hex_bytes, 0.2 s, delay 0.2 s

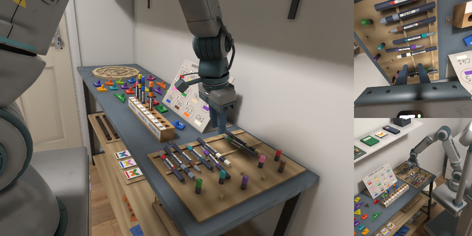R 132 278 546, 22 97 9, -36 0 93, 26. Base. Camera 391, 3 43 90, 100 -7 0

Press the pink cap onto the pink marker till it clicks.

65B6A28CD7F7913775C2D800800800
